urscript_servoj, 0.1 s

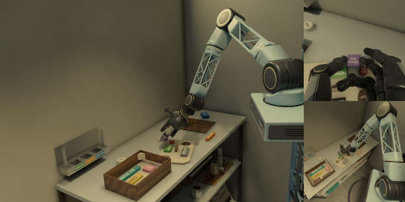R joints 70 63 34 124 3 -33 38, 608 -352 79, 62 -16 -77, -22 -97 3, 32, tips 0 -31 176, 30 35 178, 0 24 179, -30 -25 119. Torso joints 681. Camera 395 1313 838, 16 -94 -31, -99 -14 -6
servoj([1.2257, 1.1062, 0.5882, 2.1636, 0.0538, -0.5767, 0.6547])
rq_move(201)
set_thumb([0.000, -0.031, 0.176])
set_index([0.030, 0.035, 0.178])
set_middle([0.000, 0.024, 0.179])
set_ring([-0.030, -0.025, 0.119])
set_torso([0.681])

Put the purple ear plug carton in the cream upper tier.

servoj([1.1842, 1.1079, 0.5976, 2.2425, 0.0724, -0.6557, 0.6488])
rq_move(226)
set_thumb([0.000, -0.029, 0.175])
set_middle([0.000, 0.019, 0.177])
set_ring([-0.030, -0.025, 0.120])
set_torso([0.679])
